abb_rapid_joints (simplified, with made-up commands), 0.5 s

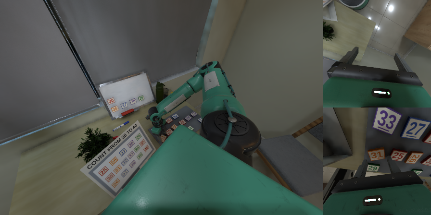R joints 82 68 -123 120 -104 68 43, 348 -366 806, -26 -5 -96, 20 -98 0, 60. L joints 154 65 -134 93 114 -105 21, 504 497 1304, 0 0 -100, 0 100 0, 110. Torso joints 690. Base. Head -50 45. Camera 106 -62 1483, 45 -54 -71, -77 -64 0
T_ROB_R: MoveAbsJ [81.5,67.9,-122.9,119.7,-103.9,67.8,43.2], v10, fine, tool0;
T_ROB_R: g_MoveTo 59.7;
T_ROB_L: MoveAbsJ [153.9,65.1,-133.8,92.5,113.9,-105.3,20.9], v10, fine, tool0;
T_ROB_L: g_MoveTo 110.0;
Set_torso [690.3];
Set_base [0.0,0.0,0.0];
Set_head [-50.2,45.3];

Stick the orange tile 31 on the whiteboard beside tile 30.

T_ROB_R: MoveAbsJ [78.5,65.8,-123.2,117.2,-105.9,65.2,44.1], v60, fine, tool0;
